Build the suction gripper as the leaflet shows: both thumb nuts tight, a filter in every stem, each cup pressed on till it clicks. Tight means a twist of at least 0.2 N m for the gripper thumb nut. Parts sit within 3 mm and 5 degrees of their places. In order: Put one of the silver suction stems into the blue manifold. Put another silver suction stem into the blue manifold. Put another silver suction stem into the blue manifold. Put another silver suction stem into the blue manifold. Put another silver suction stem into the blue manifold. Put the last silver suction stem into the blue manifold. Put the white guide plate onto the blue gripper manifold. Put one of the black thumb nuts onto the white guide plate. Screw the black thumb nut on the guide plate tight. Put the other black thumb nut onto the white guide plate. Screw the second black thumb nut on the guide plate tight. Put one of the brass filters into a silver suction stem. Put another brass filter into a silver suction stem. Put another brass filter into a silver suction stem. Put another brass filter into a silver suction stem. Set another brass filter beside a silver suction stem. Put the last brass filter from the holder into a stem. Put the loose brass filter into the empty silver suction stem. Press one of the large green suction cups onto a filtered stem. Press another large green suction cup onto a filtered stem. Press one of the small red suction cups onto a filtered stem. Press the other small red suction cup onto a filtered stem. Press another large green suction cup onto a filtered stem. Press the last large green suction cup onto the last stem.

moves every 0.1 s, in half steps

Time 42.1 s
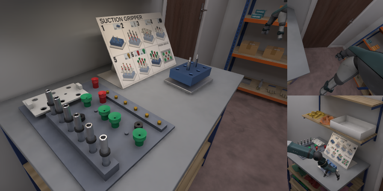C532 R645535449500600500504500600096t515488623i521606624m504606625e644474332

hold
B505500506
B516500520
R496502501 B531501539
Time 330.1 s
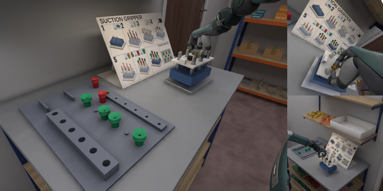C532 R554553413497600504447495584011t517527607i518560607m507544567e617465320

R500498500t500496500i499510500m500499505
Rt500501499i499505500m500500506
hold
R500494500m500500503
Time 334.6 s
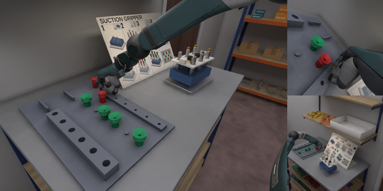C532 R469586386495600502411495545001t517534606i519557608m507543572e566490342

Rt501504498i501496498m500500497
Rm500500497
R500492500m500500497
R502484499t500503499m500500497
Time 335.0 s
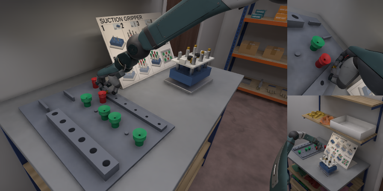C532 R469586386495600502411495545001t518534606i519557608m507543569e567489341

R507472502
R515466508500502500500m500500497
R532464518500506500500
R554464529500510500500m500500497
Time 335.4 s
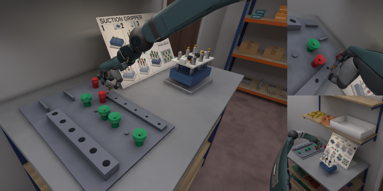C532 R471580387495600503411494546001t518534606i519557608m507543566e571486341

R574462542500512500500
R586460549499514498500
R594460553499516498500m500501499
R596456554499518498500
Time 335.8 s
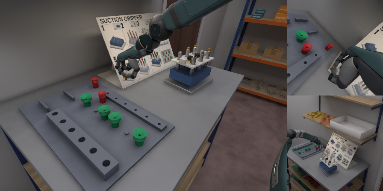C532 R489572397495600503417495555001t518534606i519557608m507544563e582478340

R596454554500518500500
R594454555500518500500
R594454555499520498500
R596454554499520498500
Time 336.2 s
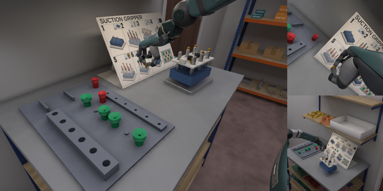C532 R508562407496600504425494566001t518534606i519557608m507544563e594472337

R597454556499520498500
R597456556499520498500
R592460553499520498500
R586466549500518500500
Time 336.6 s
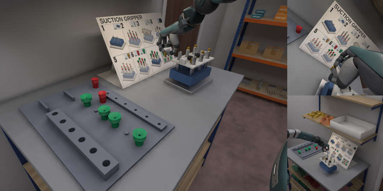C532 R526553417496600504435495576001t518534606i519557608m507544563e603469334

R571474540500516500500
R557480532500512500500
R540486524499508498500
R530490519499506498500
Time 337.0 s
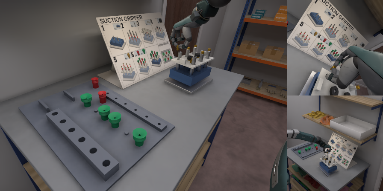C532 R537549423497600504442495581001t518534606i519557608m507544563e608468332

R520496513
R513498509502502499500
R507500504
hold
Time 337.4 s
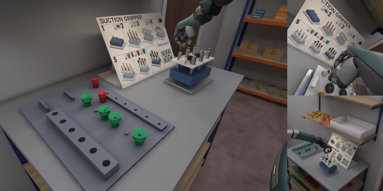C532 R541548425497600505444495582001t518534606i519557608m507544563e608467332

hold
hold
R500506500
R501512498
R501514498
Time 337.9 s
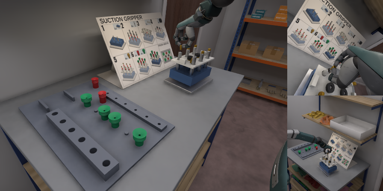C532 R541549425497600505444495582001t518534606i519557608m507544563e608468333

R502510499
R500510500
R500512500
R500514500
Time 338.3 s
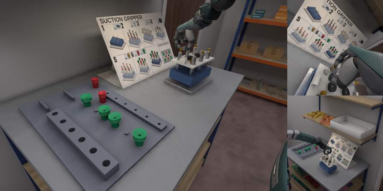C532 R541552425497600505444495582001t518534606i519557608m507544563e608468333

R500512500
R500508500
hold
hold
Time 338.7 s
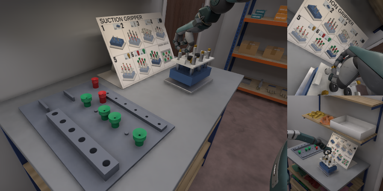C532 R541554425497600505444495582001t518534606i519557608m507544563e607468334

hold
Rt500502499i500498499
Rt499500500i500499500
R500498500t500498500i500502500
Rt500495502i500504500
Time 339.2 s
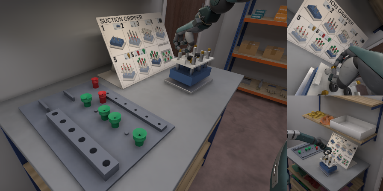C532 R541553425497600505444495582003t517533606i519558608m507544563e607468334

Rt501495500i500504500
Rt500497500i499504500m500500501
Rt500500499i499503500m500499505
Rm500498507
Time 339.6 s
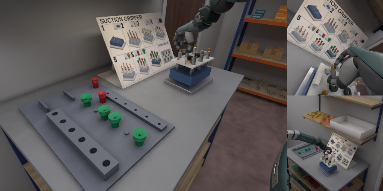C532 R541553425497600505444495582009t518529607i518562608m507544564e607468334

R500498500m500499507
R500494500t500501500m500500506
R500484500m500501504
R500474500
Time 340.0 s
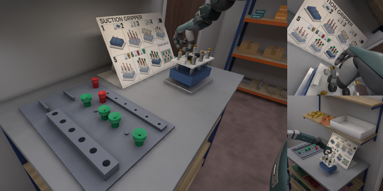C532 R541551425497600505444495582008t518530606i518563608m507543573e608468333

R502472499502498499500m499501502
R505480496505494496500
R509490493509488493500
R510496491512484492500
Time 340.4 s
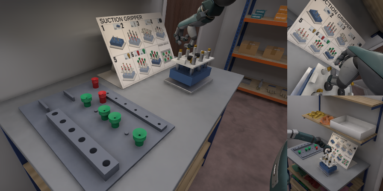C532 R542548425499600508440493580008t518530606i518563608m506544574e609467331

R510498491518480489500
R512502490519476486500
R512502490521474486500
R511504489523474485500
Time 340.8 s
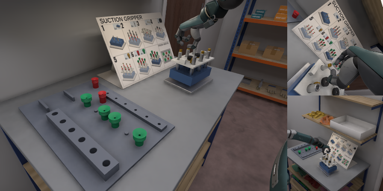C532 R545548423506597524426489566008t518530606i518563608m506544574e612466327

R511504489523474485500
R512504490523474485500
R510504491522476483500
R510504491522476483500
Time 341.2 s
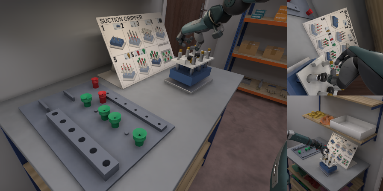C532 R547548422511591541414488549008t518530606i518563608m506544574e614465324

R511504489522476483500
R513506488524478483500
R514506490525478485500
R512508490523480485500
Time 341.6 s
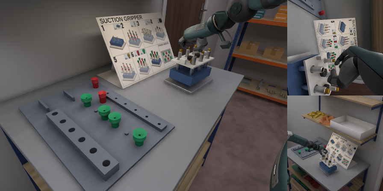C532 R550549420513580558406491532008t518530606i518563608m506544574e616465320

R510506493517484487500
R510504493514488490500
R509504495510492493500
R507504496507494494500
